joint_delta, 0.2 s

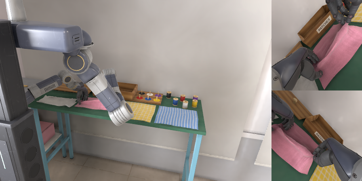R joints 72 36 -89 108 29 -68 14, 469 -196 58, 0 0 -100, 97 26 0, 0, tips 15 40 123, 22 52 125, 4 52 124, -13 47 122, -28 49 110. L joints -15 12 -21 95 -9 -71 22, 458 -10 15, 1 0 -100, -97 26 -1, 36, tips 14 -19 125, 21 -69 125, 4 -69 125, -13 -68 122, -28 -71 109. Torso joints 597. Base. Camera -639 -610 631, 90 19 -40, 23 -97 4

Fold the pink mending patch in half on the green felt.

R500500500501500499500500t502513495i499491496m500498499r500500500l500500500 L501497500498498506500494t500498499i500505500m500505500r500506500l501505500 B500500500
